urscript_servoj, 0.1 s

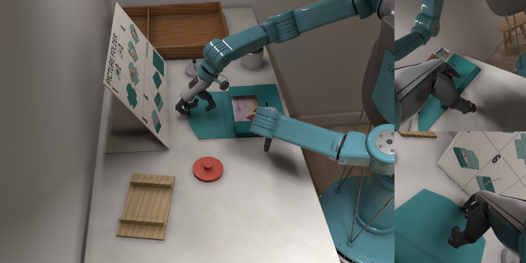R joints 69 27 -51 65 39 -78 41, 657 -261 11, -20 5 -98, 95 -25 -21, 32, tips 16 15 107, 15 82 108, 6 43 74. L joints 80 2 -78 53 111 -71 -77, 497 -84 29, -7 -15 -99, 45 88 -16, 54, tips 15 0 125, 15 -94 126, 6 -44 74. Torso joints 238. Base. Camera 955 696 931, -21 -68 -71, -95 31 -2
servoj([1.2055, 0.4783, -0.8839, 1.1386, 0.6724, -1.3651, 0.7209]) # right
rq_move(169) # right
set_thumb([0.016, 0.015, 0.107]) # right
set_index([0.015, 0.082, 0.108]) # right
set_middle([0.006, 0.043, 0.074]) # right
servoj([1.3949, 0.0319, -1.3565, 0.9210, 1.9448, -1.2427, -1.3423]) # left
rq_move(110) # left
set_thumb([0.015, 0.000, 0.125]) # left
set_index([0.015, -0.094, 0.126]) # left
set_middle([0.006, -0.044, 0.074]) # left
set_torso([0.238])
set_base([0.000, 0.000, 0.0000])

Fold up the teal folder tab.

servoj([1.1420, 0.5448, -0.9226, 1.2990, 0.6025, -1.3147, 0.8375]) # right
rq_move(174) # right
set_thumb([0.016, 0.015, 0.108]) # right
set_index([0.016, 0.078, 0.108]) # right
set_middle([0.006, 0.043, 0.075]) # right
servoj([1.3972, 0.0274, -1.3695, 0.9200, 1.9281, -1.2353, -1.3316]) # left
rq_move(119) # left
set_thumb([0.015, 0.001, 0.124]) # left
set_index([0.013, -0.088, 0.126]) # left
set_base([0.000, 0.000, -0.0001])
